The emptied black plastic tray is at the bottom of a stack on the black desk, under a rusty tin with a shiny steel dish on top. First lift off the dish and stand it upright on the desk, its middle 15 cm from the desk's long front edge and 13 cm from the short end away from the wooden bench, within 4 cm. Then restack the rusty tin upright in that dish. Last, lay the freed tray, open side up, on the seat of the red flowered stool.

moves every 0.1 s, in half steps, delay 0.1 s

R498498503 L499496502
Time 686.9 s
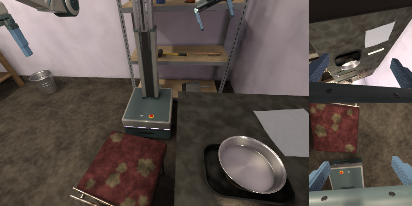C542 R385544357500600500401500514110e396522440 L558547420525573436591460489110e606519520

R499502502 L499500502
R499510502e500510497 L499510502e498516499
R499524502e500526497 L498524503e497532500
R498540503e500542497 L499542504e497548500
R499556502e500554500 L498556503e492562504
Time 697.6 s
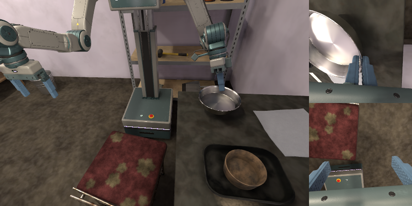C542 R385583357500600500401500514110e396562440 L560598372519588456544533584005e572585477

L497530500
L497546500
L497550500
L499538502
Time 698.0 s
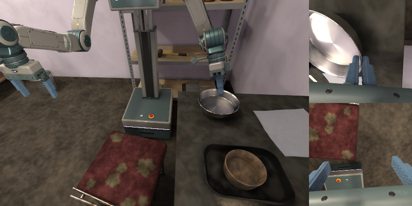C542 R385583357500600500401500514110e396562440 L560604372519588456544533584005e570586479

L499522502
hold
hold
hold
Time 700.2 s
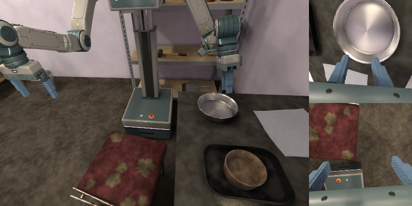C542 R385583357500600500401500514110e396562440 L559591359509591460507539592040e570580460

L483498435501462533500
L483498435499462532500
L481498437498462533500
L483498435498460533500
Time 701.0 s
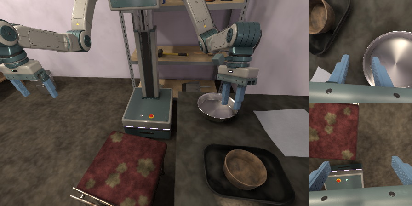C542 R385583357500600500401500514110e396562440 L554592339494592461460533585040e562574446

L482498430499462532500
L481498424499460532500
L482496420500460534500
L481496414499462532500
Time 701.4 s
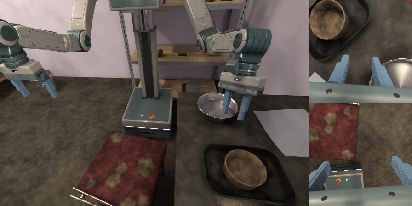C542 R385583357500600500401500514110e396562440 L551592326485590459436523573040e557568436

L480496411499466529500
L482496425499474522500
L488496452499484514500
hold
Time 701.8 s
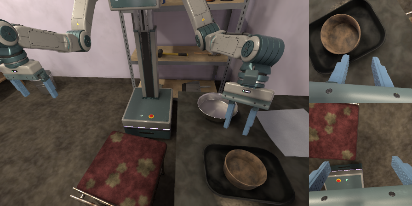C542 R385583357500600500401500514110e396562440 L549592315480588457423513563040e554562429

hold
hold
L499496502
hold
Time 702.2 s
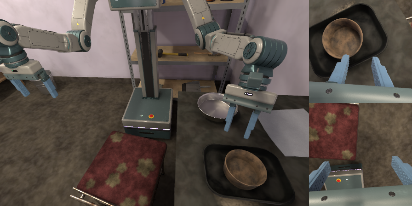C542 R385583357500600500401500514110e396562440 L549592313479587456422512561040e553560426

L491508491
L482526474
L471546459
L466560448
L466564451
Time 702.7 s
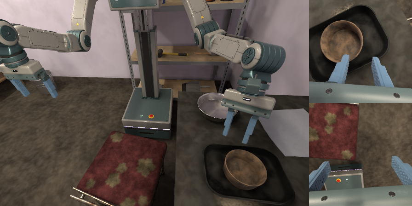C542 R385583357500600500401500514110e396562440 L547595310479587456422512561040e550558424

L473556458
L480540473
hold
L495506496
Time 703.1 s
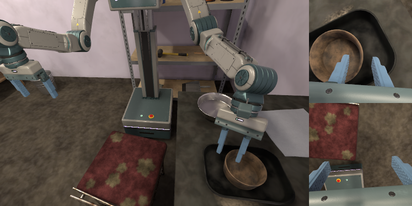C542 R385583357500600500401500513110e396562440 L542606302479587456422512561040e543549416

L497500500
L499498502498500499460
hold
hold
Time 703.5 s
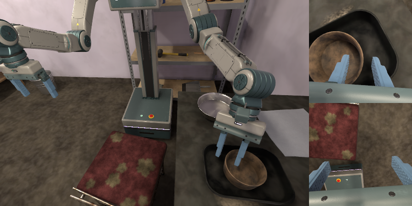C542 R385583357500600500401500514110e396562440 L542606302479587456422512561040e543549416

hold
hold
hold
hold
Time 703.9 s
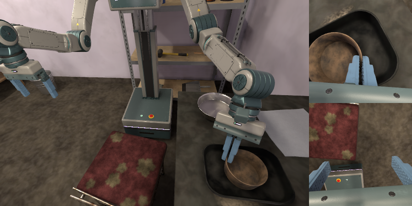C542 R385583357500600500401500514110e396562440 L542607301479587456422513561004e543549416

hold
L499466504500498500500
L499438509
L500408524500490500500
L498398550500484500500
L497414586500474500500
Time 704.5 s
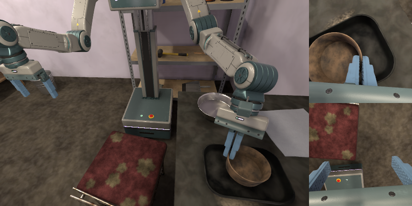C542 R385583357500600500401500514110e396562440 L542600302480587455421513560004e544551417

L497438616500468500500
L496466638502462501500
L496484648502460501500
L495494652502458501500
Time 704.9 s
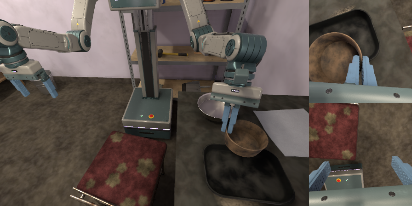C542 R385583357500600500401500514110e396562440 L542589316487587453413513547004e548566430

L495500652500458500500
L497506651500460500500
L496512645500466500500
L496520628502472501500
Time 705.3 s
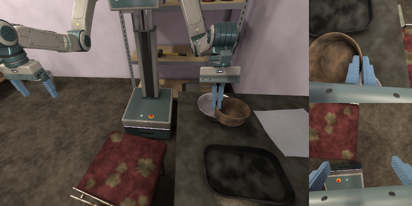C542 R385583357500600500401500514110e396562440 L541589339497587451405512527004e552579447

L497524606502478501500
L498520570
hold
L500504517
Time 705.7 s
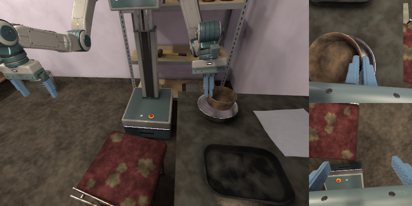C542 R385583357500600500401500514110e396562440 L540592356503587451402512515004e554586461

hold
hold
hold
hold
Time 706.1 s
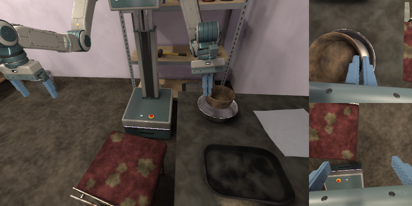C542 R385583357500600500401500514110e396562440 L540593358504587452402512513004e554587463

hold
L499498502
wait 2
L504526498
L506550495
L506566495
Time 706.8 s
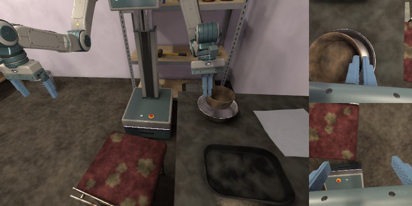C542 R385583357500600500401500514110e396562440 L541596358504588452402512514004e554588464

L504560495
L501540498
L499522502
hold
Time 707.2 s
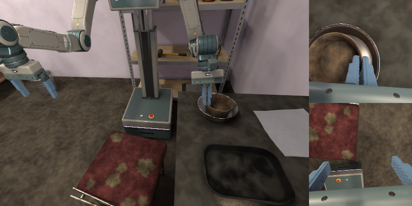C542 R385583357500600500401500514110e396562440 L541604357504587452402512514004e554589466

hold
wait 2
L500502503500500500511
hold
hold
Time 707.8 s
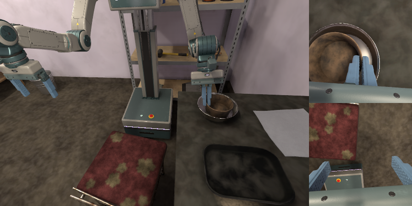C542 R385583357500600500401500514110e396562440 L541604357504587451402512514004e553589467

hold
L496478502
L493444503
L485416487
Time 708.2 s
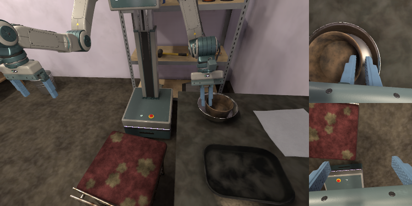C542 R385583357500600500401500514110e396562440 L541604357504587451402512514015e553589466

L475406460502498497500
L464424424504498495517
L456454394503498492500
L453484374504498491500
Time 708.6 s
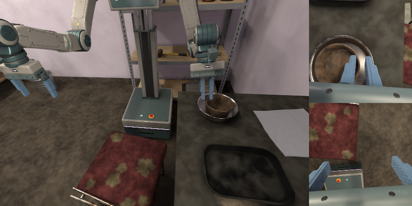C542 R385583357500600500401500514110e396562440 L538592352505587452402513513015e549586458

L454502365503498490500
L456512364503498490500
L456516364503496490500
L458518373501498491500
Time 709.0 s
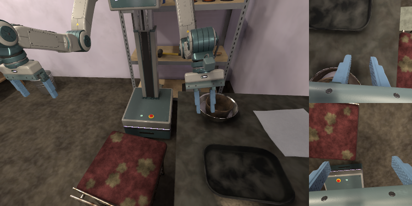C542 R385583357500600500401500513110e396562440 L532592332510588454402517512032e535578441

L462516386501498491500
L471512414
L482506447
hold
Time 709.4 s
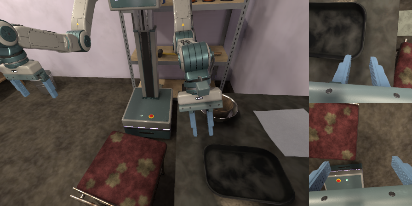C542 R385583357500600500401500514110e396562440 L526595312515589456403522511032e524564425

hold
hold
L500498503
hold
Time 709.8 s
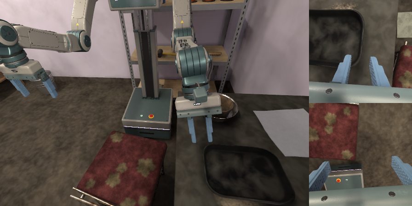C542 R385583357500600500401500514110e396562440 L525595311515588455403522511032e524563424

hold
hold
L503496502
hold
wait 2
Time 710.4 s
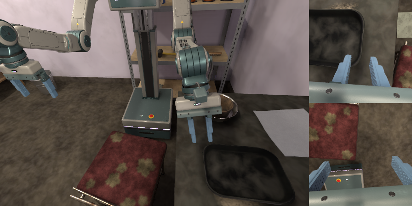C542 R385583357500600500401500514110e396562440 L525595311515588455403522511032e524563424

hold
L500516480500498500500
L500536456500494500500
L501556437
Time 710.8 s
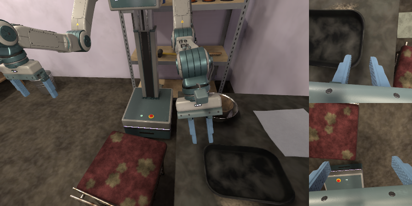C542 R385583357500600500401500514110e396562440 L525596309515588456403522511032e524562424

L504566434500494500500
L506562445
L507552460
L505530479
